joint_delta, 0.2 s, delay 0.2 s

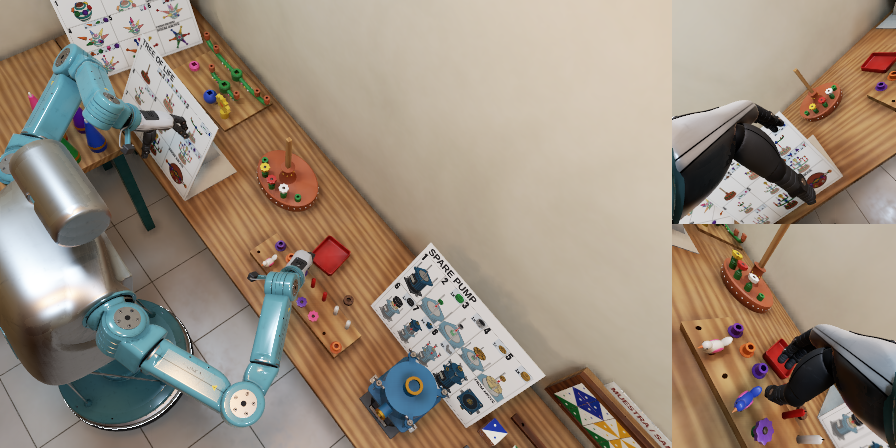R joints 75 70 -65 115 66 -54 23, 544 -288 113, 7 2 -100, 91 40 7, 40, tips 15 19 124, 21 74 125, 4 74 125. L joints 114 39 -59 132 83 -114 86, 421 141 321, 0 0 -100, -100 0 0, 96, tips 15 12 123, 21 -106 124, 4 -106 125. Torso joints 203. Base. Camera 172 -709 1532, 35 30 -89, 78 -61 10

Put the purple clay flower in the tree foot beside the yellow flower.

R450609501506575590407499t500499500i500500500m500500499 L500500499499499500499500
